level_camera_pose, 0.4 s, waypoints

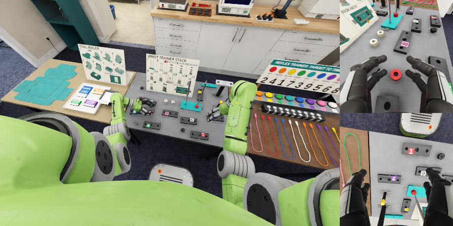R 313 621 323, 0 100 0, -100 0 6, 126, tips 18 -74 147, 18 74 147, -18 74 147, -18 -74 147. L -142 750 475, 82 57 8, 9 0 -100, 42, tips 18 29 146, 18 -29 147, -18 -29 146, -18 30 146. Base. Camera 802, 0 87 50, 100 0 0
R578655331500600500400500506126t500500500i500500500m500500500r500500500 L465688369582557508509500400042t500500500i500500500m500500500r500500500 B500500500

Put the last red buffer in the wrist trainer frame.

L465693369582557508510500400042
